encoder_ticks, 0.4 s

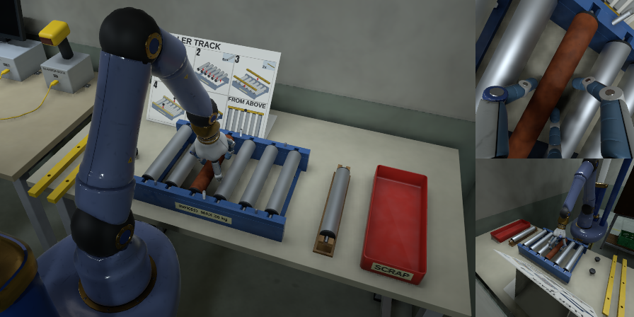R joints 10 19 2 129 13 12 69, 488 -52 62, 35 0 -94, 0 -100 0, 63, tips 0 -40 147, 34 20 147, -34 20 146. Torso joints 537. Base. Camera -332 -387 841, 72 24 -65, 33 -94 2
2167,2264,2069,3520,2195,2184,2832,63,0,-40,147,34,20,147,-34,20,146,537,0,0,2048

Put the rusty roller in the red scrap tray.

2171,2268,2072,3522,2197,2178,2829,44,0,-32,146,26,15,146,-26,16,145,537,0,0,2048
